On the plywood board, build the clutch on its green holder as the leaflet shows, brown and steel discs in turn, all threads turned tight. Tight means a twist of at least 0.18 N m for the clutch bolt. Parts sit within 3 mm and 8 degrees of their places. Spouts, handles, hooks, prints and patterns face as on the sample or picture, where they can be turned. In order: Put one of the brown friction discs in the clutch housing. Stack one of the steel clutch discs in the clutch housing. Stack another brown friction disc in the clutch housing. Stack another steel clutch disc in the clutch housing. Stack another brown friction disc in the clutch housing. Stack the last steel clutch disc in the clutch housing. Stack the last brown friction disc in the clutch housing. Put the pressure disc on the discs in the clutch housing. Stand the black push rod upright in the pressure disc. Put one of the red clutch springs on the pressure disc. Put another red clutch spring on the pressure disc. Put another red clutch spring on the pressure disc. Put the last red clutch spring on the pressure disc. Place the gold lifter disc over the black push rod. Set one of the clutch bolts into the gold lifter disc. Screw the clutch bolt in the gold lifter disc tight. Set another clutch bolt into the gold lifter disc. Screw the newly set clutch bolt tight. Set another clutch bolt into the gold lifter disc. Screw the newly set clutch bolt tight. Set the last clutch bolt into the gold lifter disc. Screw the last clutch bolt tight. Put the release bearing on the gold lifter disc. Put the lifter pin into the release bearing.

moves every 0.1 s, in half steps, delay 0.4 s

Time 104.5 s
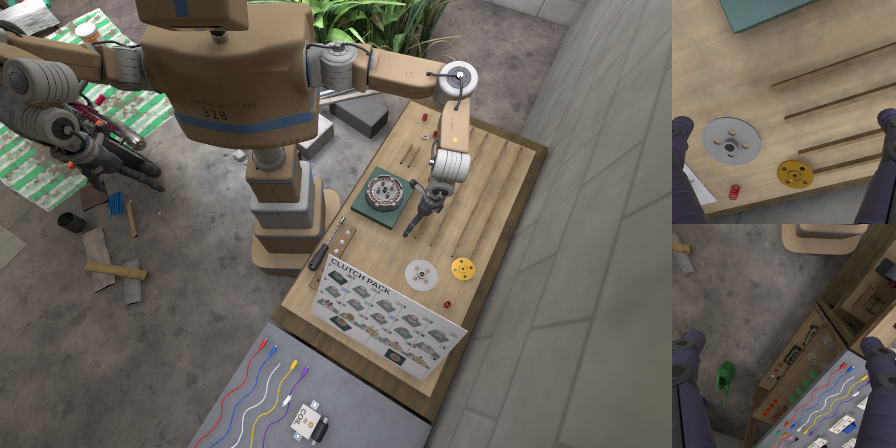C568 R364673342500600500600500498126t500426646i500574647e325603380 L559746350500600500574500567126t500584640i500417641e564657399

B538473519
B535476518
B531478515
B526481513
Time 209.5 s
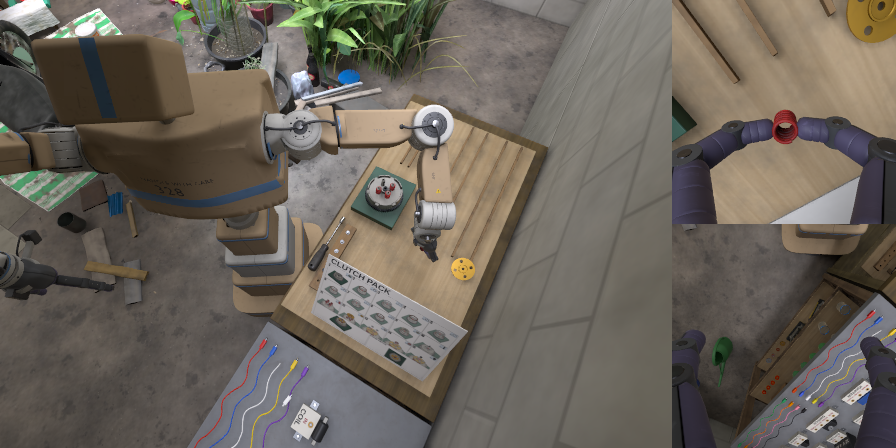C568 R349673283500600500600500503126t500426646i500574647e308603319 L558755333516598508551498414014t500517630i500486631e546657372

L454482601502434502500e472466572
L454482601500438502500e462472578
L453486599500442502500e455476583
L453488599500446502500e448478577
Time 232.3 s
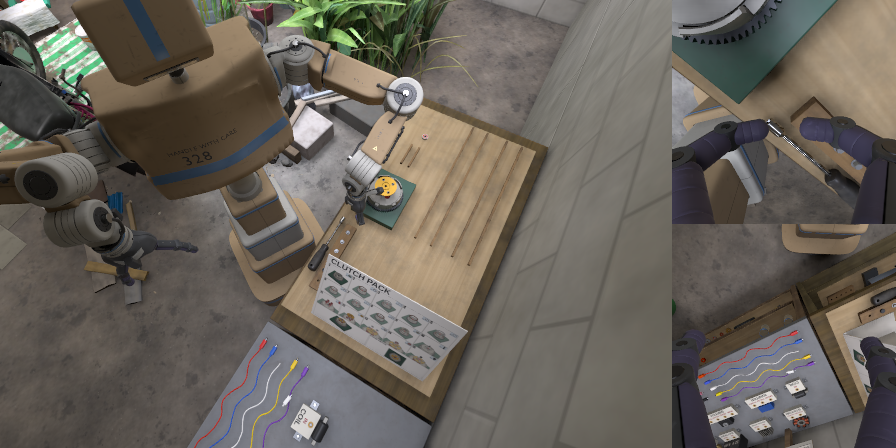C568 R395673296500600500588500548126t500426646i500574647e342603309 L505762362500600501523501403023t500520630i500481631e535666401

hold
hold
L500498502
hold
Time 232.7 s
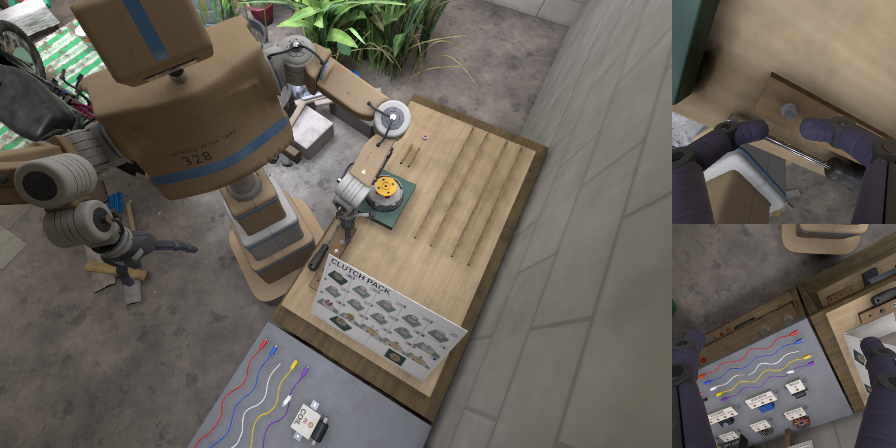C568 R395673296500600500588500548126t500426646i500574647e342603309 L499769353500600501500501400023t500520630i500481631e528672388

L500500502
L502510502500498500500
L504520502500496500500
L502522502
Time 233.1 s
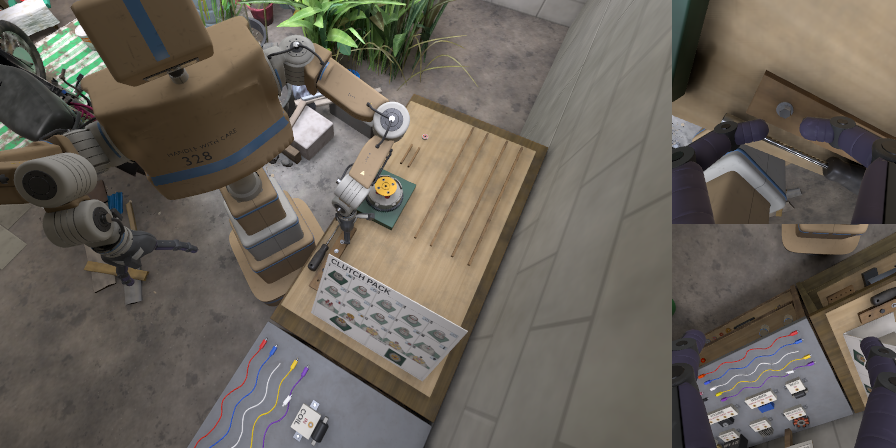C568 R395673296500600500588500548126t500426646i500574647e342603309 L498769352500600500499500400023t500520630i500481631e527672387

L500516502
hold
hold
L498498502
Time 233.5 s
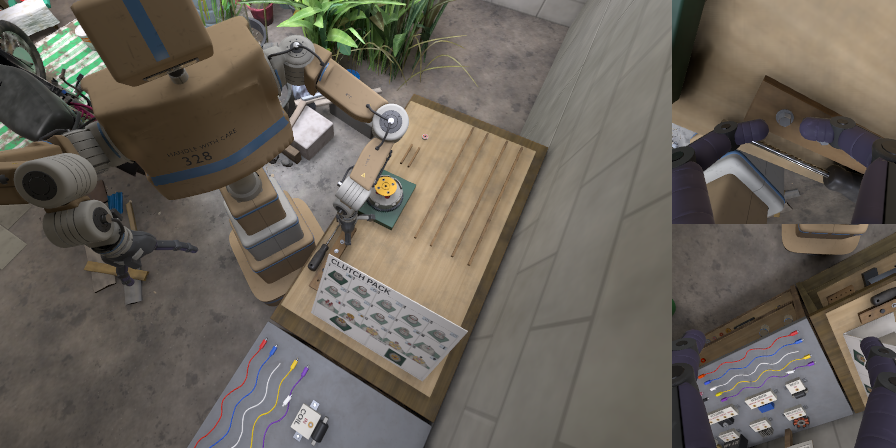C568 R395673296500600500588500548126t500426646i500574647e342603309 L499773352499600500500500400023t500520630i500481631e527674388

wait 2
Lt500499500i500501500
Lt500495500i500505500
hold
Lt500496500i500505500
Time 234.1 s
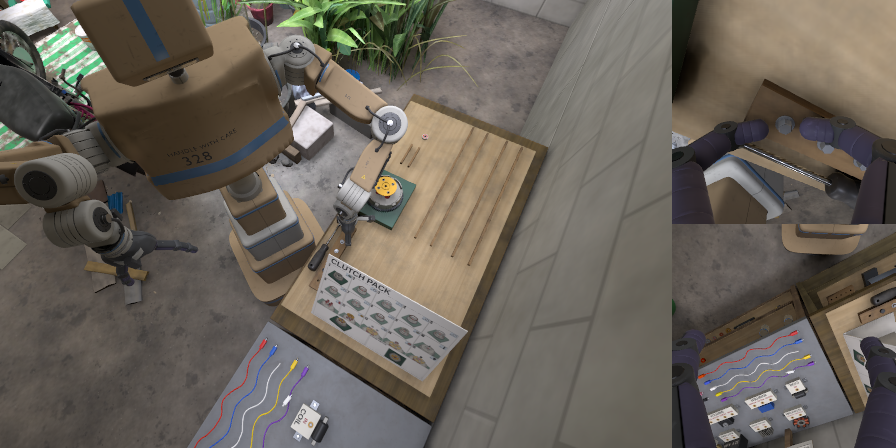C568 R395673296500600500588500548126t500426646i500574647e342603309 L499774352499600500500500400023t500520630i500481631e526675388

Lt500497500i500505500
Li500505500
Lt500497500i500505500
Lt500501500i500501500
Lt500499498i500504497
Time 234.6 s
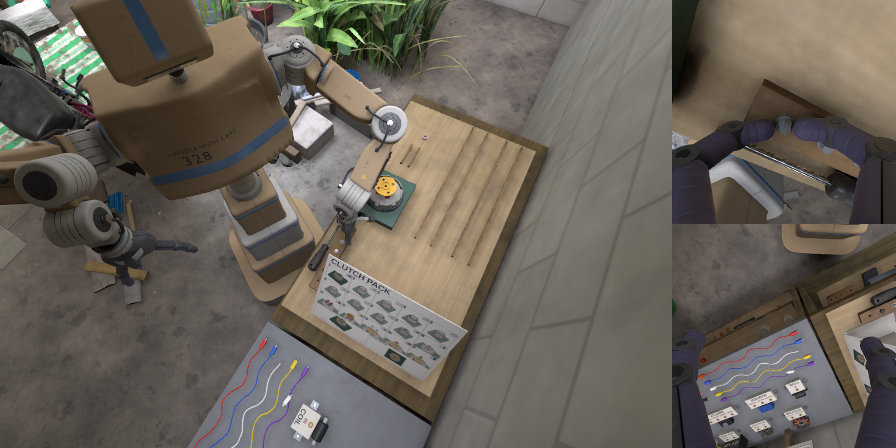C568 R395673296500600500588500548126t500426646i500574647e342603309 L499774352499600500500500400014t500515630i500485631e526675388

Lt500496497i500507495
Lt500495497i500509495
hold
Lt500493497
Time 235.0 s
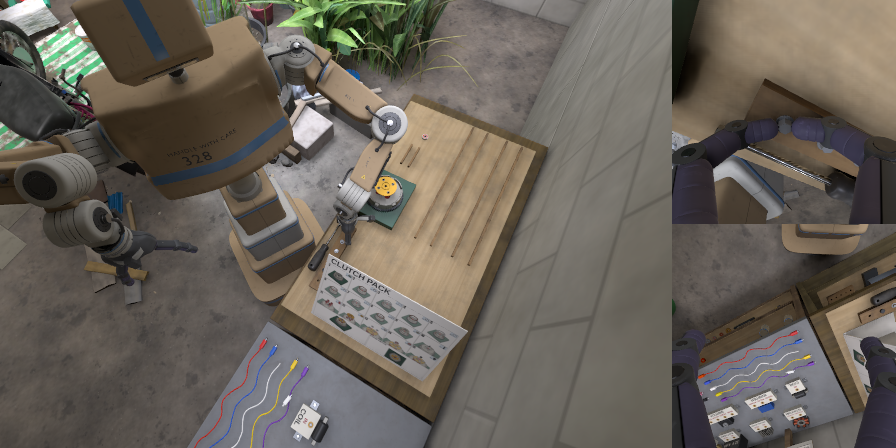C568 R395673296500600500588500548126t500426646i500574647e342603309 L499774352499600500500500400010t500514630i500488631e526675388

hold
hold
hold
hold
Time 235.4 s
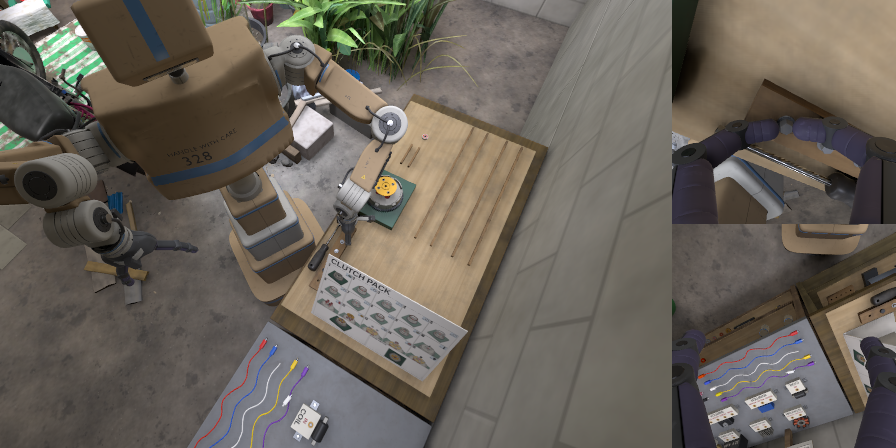C568 R395673296500600500588500548126t500426646i500574647e342603309 L499774352499600500500500400010t500515630i500489630e526675388

hold
L500498504
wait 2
L500496502
L500486502
L500470502500496500500
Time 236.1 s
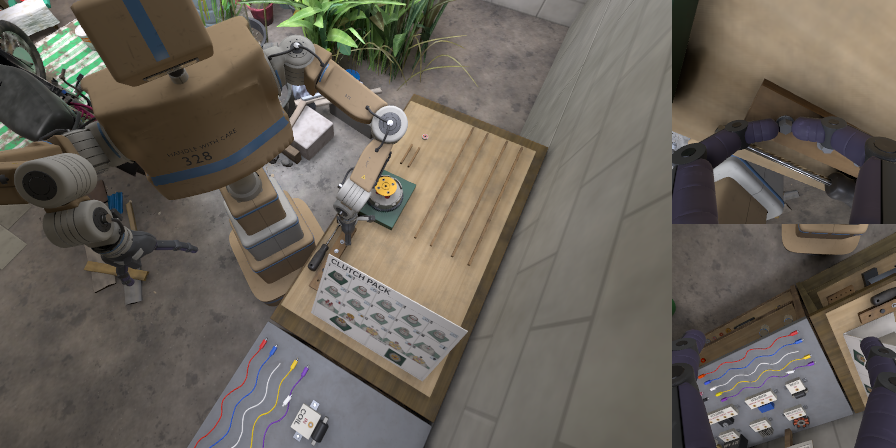C568 R395673296500600500588500548126t500426646i500574647e342603309 L499774352499600500500500400009t500514630i500488631e526675388

L502452508500480500500
L509440512500458500500
L519444521500430500500
L528454526500410500500e522474531
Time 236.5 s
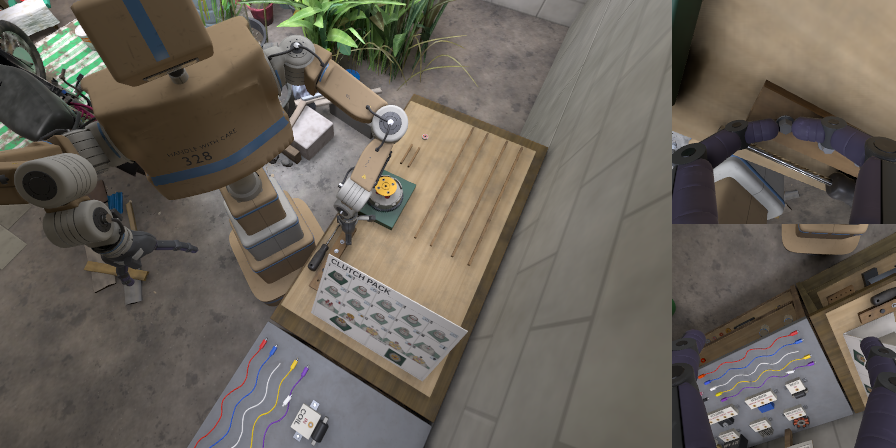C568 R395673296500600500588500548126t500426646i500574647e342603309 L499774352499600500500500400009t500514630i500488631e527675388

L532464530502398500500e522468531
L532470530502398500500e520474533
L530472530502396500500e518482535
L528474528500396500500e516478533
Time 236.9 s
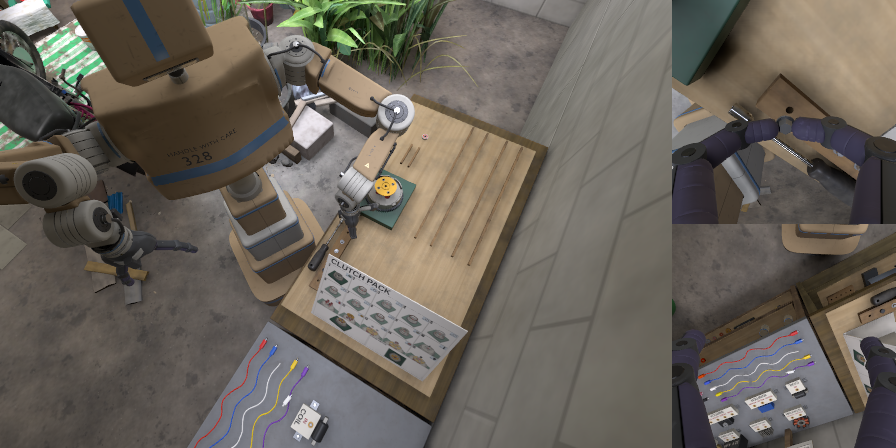C568 R395673296500600500588500548126t500426646i500574647e342603309 L501763354500600500529500404009t500514630i500488631e530670392

L526476527500396500500e514478531
L526476527500398500500e512480529
L525476525502396500500e509478526
L523476525502398500500e510482530
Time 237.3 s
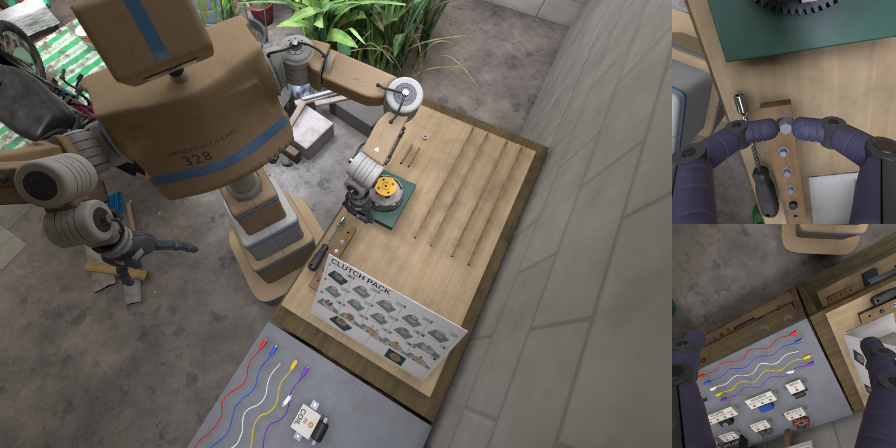C568 R395673296500600500588500548126t500426646i500574647e342603309 L508757360500600500585500448009t500514630i500488631e535664400

L523476525500398500500e508486528
Re504500496 L526478527500396500500e508480530
L526480527500398500500e508482530
L526482529500398500500e508492534
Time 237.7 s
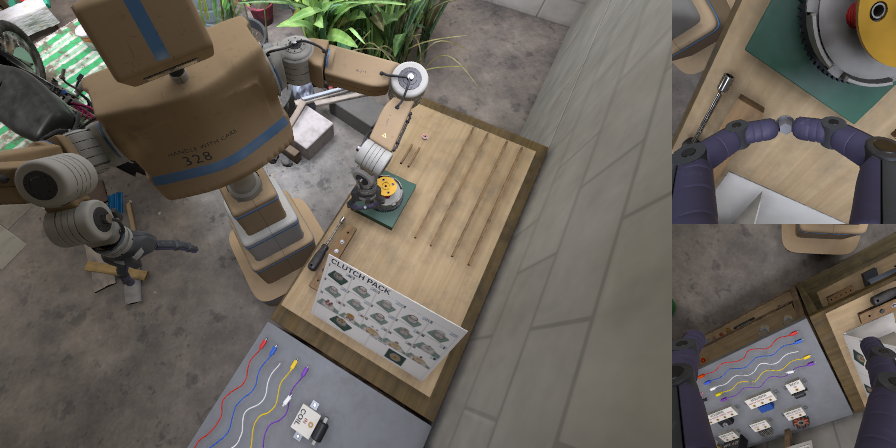C568 R395673296500600500588500548126t500426646i500574647e342603309 L514752365500600500598500519009t500514630i500488631e538660407

L528484528500396500500e508498536
L530486528502396500500e506498532
L530492530502398500500e504502532
L532494532500396500500e502502540
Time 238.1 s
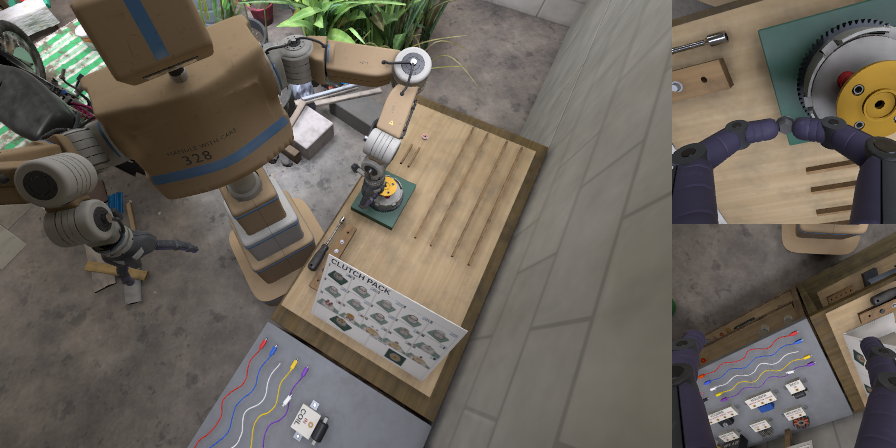C568 R395673296500600500588500548126t500426646i500574647e342603309 L520748370500600500560500580009t500514630i500488631e540656414

L532496534500400498500
L534496534500398498500
L538500538500400500500
L540504540500404500500
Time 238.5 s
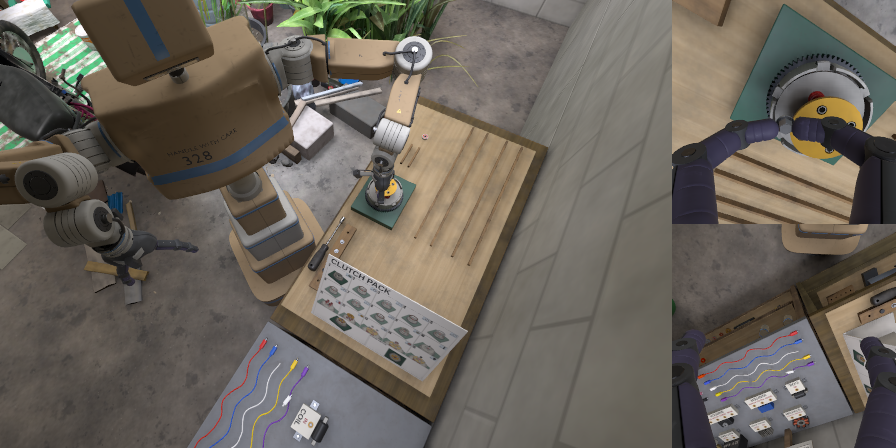C568 R395673296500600500588500548126t500426646i500574647e342603309 L526746376500600500490500599009t500514630i500488631e541656422

L532512532500432500500
L517516519500464498500
L506510508500486498500
hold
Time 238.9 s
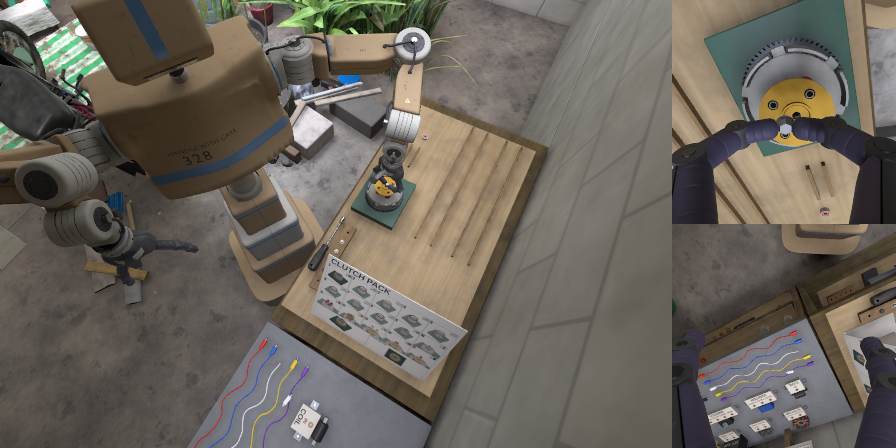C568 R395673296500600500588500548126t500426646i500574647e342603309 L534746383500600500426500567009t500514630i500488631e541657432

hold
hold
hold
hold
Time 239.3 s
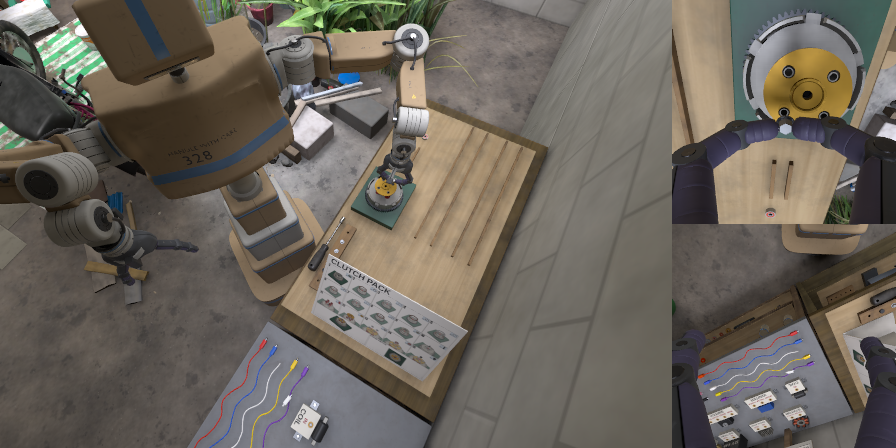C568 R395673296500600500588500548126t500426646i500574647e342603309 L539749388500600500408500539009t500514630i500488631e540658436

L496496500
hold
hold
L496496500
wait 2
L498502500
L498508500
L498508500
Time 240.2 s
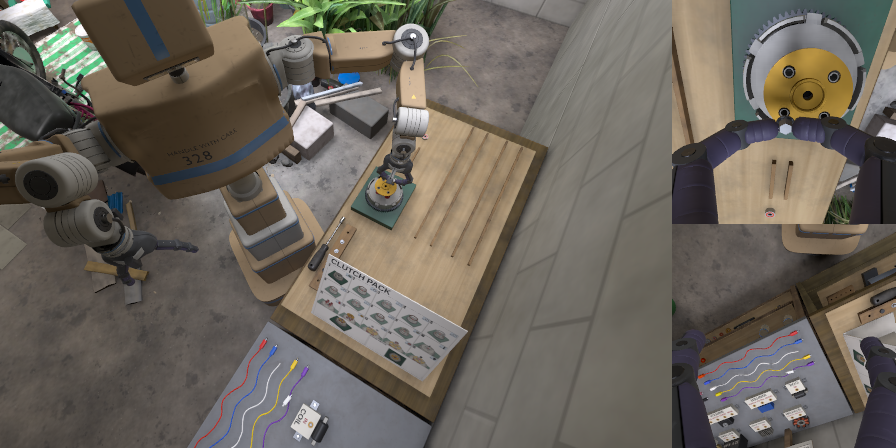C568 R395673296500600500588500548126t500426646i500574647e342603309 L539749388500600500408500539009t500514630i500488631e540658436

L498506500
L498504502
L498504502
L496504500
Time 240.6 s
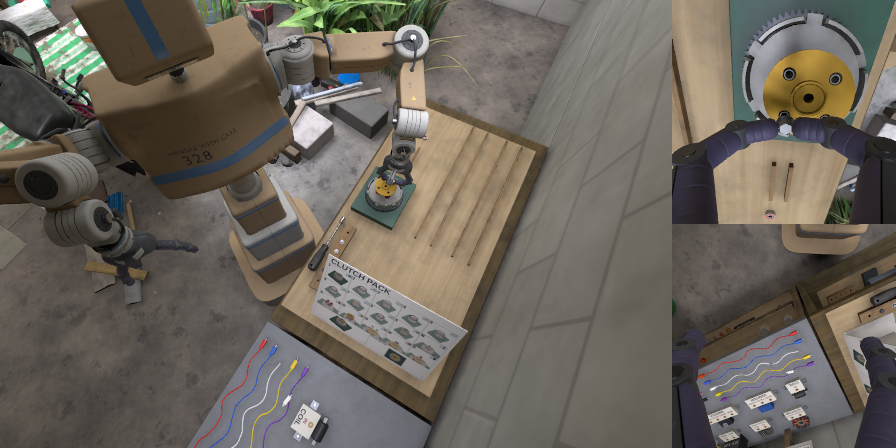C568 R395673296500600500588500548126t500426646i500574647e342603309 L539751388500600500408500539009t500514630i500488631e540659436

L496504500
hold
hold
L496498500500550500500t500493495i500512493
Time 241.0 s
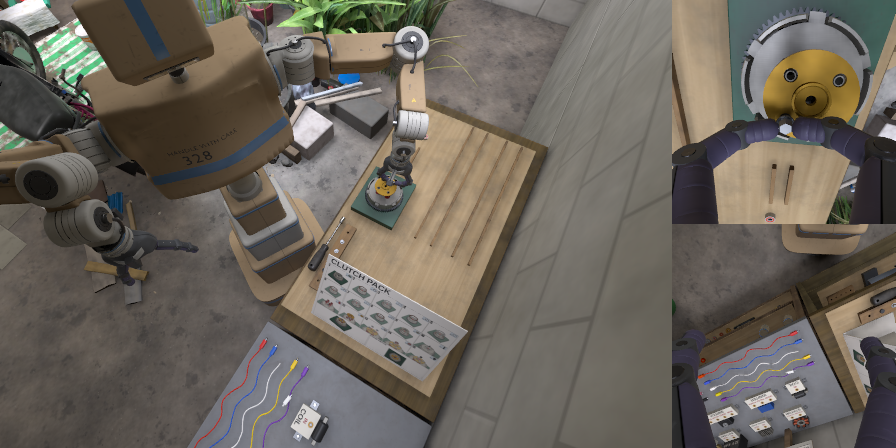C568 R395673296500600500588500548126t500426646i500574647e342603309 L540752388500600500408500539009t500514630i500488631e540659435

L496498500500600500500t500491494i500515491e502490494
L496498498500622500500
L496498498500624500500t500490494i500516491
L496498498500622500500
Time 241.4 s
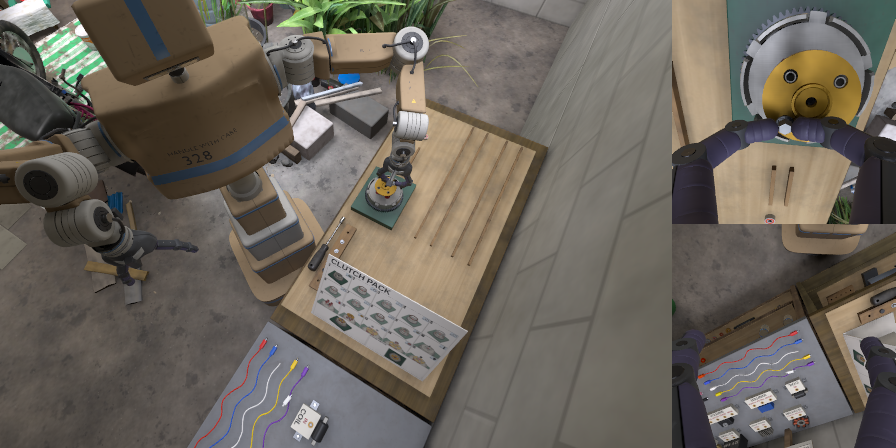C568 R395673296500600500588500548126t500426646i500574647e342603309 L539753388500600500409500541009t500514630i500488631e540659435

L496498498500624500500
L496496498500626500500
L496496500500626500500e502492494
L496496500500624500500
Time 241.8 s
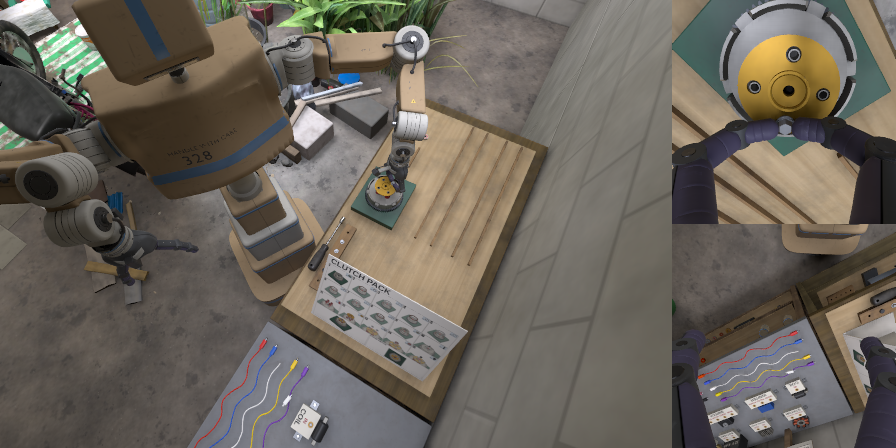C568 R395673296500600500588500548126t500426646i500574647e342603309 L539753388500600500472500596009t500514630i500488631e541658435

L496494500500624498500
L498494500498622500500
L498496500500624500500
L498496500500624500500e502492492
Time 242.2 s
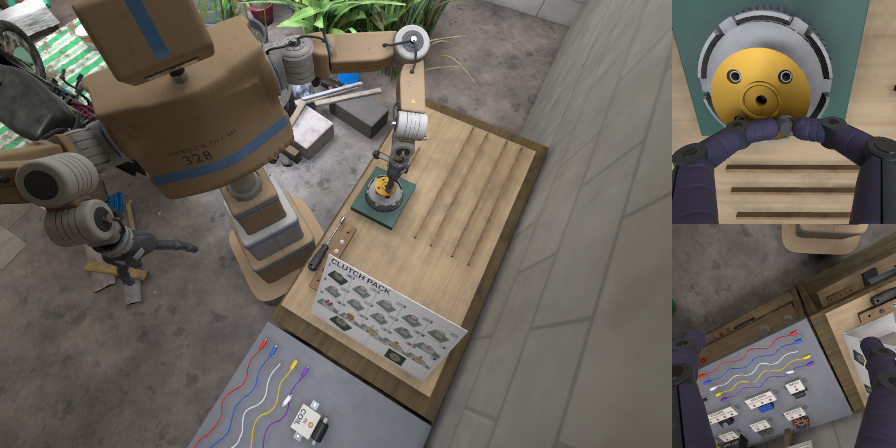C568 R395673296500600500588500548126t500426646i500574647e342603309 L539753388500600500548500588009t500514630i500489631e541658434

L498494500500624498500
L498494500498622500500
L498496500500622500500
L498494500500622500500
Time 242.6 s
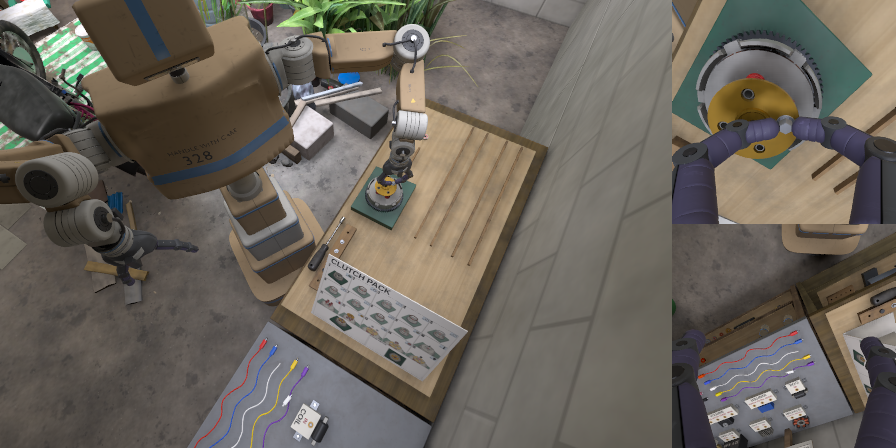C568 R395673296500600500588500548126t500426646i500574647e342603309 L539753388500600500600500507009t500514631i500489632e541657435

L498494500500626498500e500492494
L498496498498626500500
L498496498498624500500
L498494498500626500500
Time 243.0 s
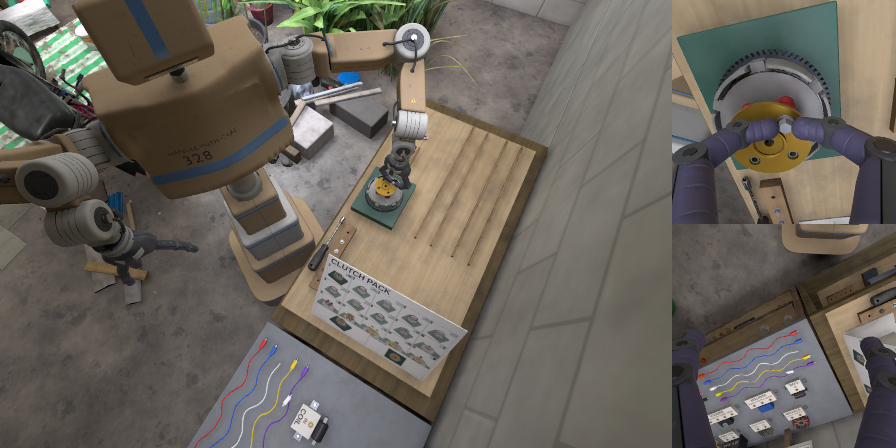C568 R395673296500600500588500548126t500426646i500574647e342603309 L539753388499600500569501428009t500514631i500488632e541656434

L498494498500626498500
L498494498500626500500
L498494498498622500500
L498494498498624500500
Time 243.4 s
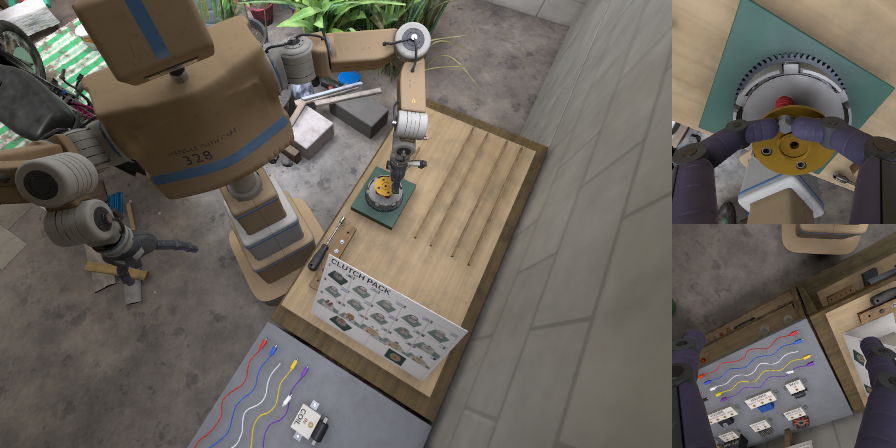C568 R395673296500600500588500548126t500426646i500574647e342603309 L539753388499600500487500401009t500514631i500488632e541655434

L498494498500614500500
L498496498500572500500
L498494500500528500500
hold
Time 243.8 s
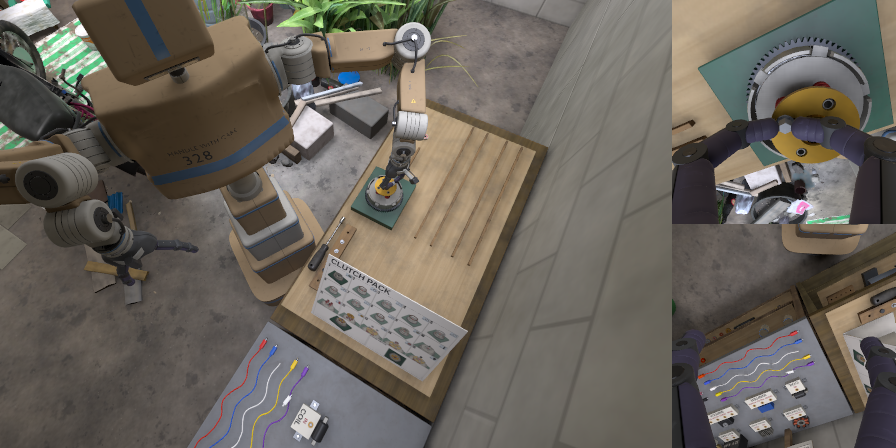C568 R395673296500600500588500548126t500426646i500574647e342603309 L540753388500600500414500448009t500514631i500488632e541655433

Li500516489
Lt500492495i500513492
Lt500497499i500505498
L498496500500494500500t500501500i500499500
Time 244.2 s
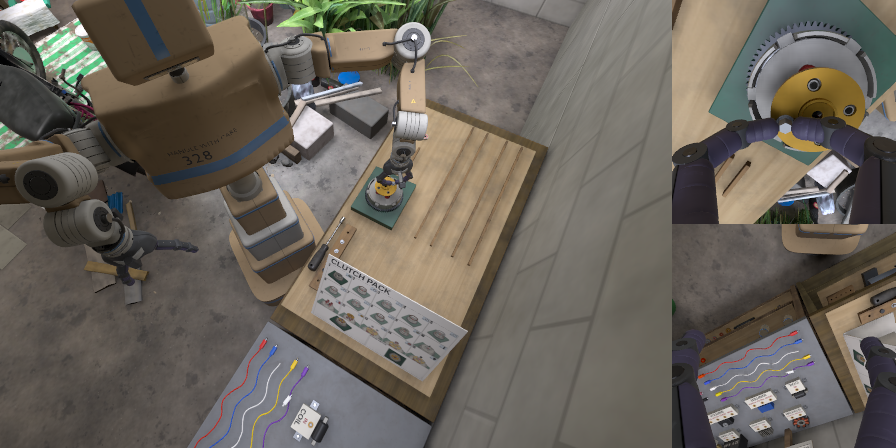C568 R395673296500600500588500548126t500426646i500574647e342603309 L540753388500600500401500490009t500514631i500488632e541655433

L496496500500482500500t500503500i500496500
L496496500500466500500t500505500i500495500
L496496502500434500500t500503500i500495500
Re506500500 L498496504500402500500t500500499i500497499e500498498
L496496504500384498500i500499499
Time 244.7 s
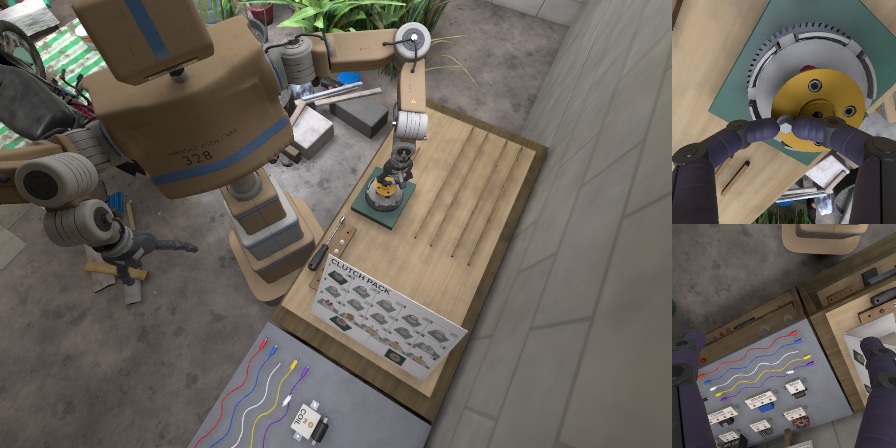C568 R395673296500600500588500548126t500426646i500574647e342603309 L540753388500600500401500488009t500514631i500489632e541655433

L496494502500382498500i500500499
L496496502500384500500
L496496500500380500500
L496496500500380500500
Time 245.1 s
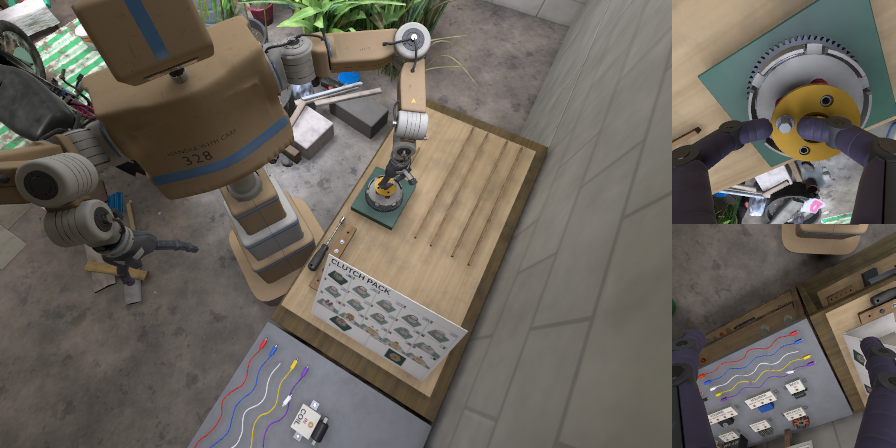C568 R395673296500600500588500548126t500426646i500574647e342603309 L540753388499600500422500438018t500517631i500483632e541655434

L496496500500382500500
L496496502500380500500e502500496
L496496500500380500500
L496496498500382500500
